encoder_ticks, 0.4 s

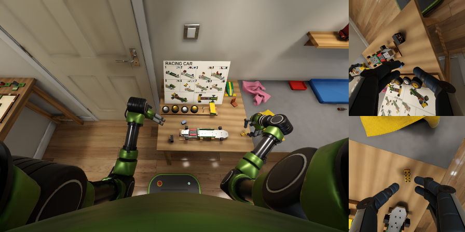R joints 43 0 102 36 -83 118, 426 -457 876, 0 1 -100, -94 -35 0, 31, tips 0 -25 145, 12 24 147, -12 24 147. L joints -9 -3 113 -4 -92 -109, 462 86 928, -4 -56 -83, 55 68 -48, 26, tips 0 22 145, 12 -21 147, -12 -21 146. Torso joints 697. Base. Head 0 62. Camera 97 -2 1684, 47 0 -88, 0 -100 0
2539,2050,3209,2455,1098,3391,31,0,-25,145,12,24,147,-12,24,147,1941,2019,3336,2005,999,803,26,0,22,145,12,-21,147,-12,-21,146,697,0,0,2048,2048,2754

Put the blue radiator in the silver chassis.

2545,2048,3188,2454,1121,3379,31,0,-25,145,12,24,146,-12,24,146,1955,2024,3273,2120,934,1179,26,0,21,145,12,-21,147,-12,-21,146,697,0,0,2048,2047,2754
